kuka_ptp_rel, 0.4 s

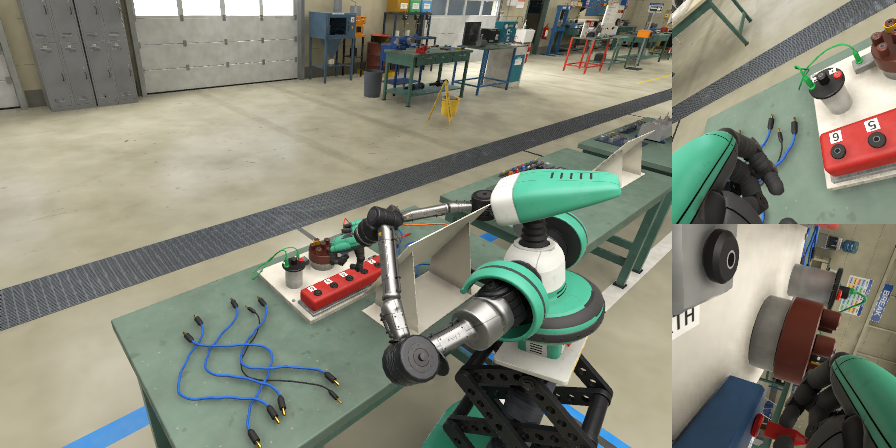R joints 99 30 -98 75 -94 11 112, 750 -16 78, 88 7 -47, -6 100 3, 0, tips 16 35 106, 19 55 109, 6 45 63, -10 43 56, -22 42 51. L joints 70 77 -20 123 76 -100 43, 465 330 245, 0 -1 -100, -99 -15 0, 10, tips 18 -29 106, 17 -65 108, 6 -44 74, -10 -40 66, -21 -39 60. Torso joints 158. Base. Camera -112 1108 917, 55 -69 -48, -77 -64 4

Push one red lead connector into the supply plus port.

R: PTP_REL {A1 -1.35, A2 0.07, A3 1.63, A4 -0.98, A5 10.45, A6 0.65, A7 -12.12}
R: GRIP(0.0)
L: PTP_REL {A1 0.04, A2 -0.07, A3 -0.03, A4 -0.08, A5 -0.05, A6 -0.03, A7 -0.05}
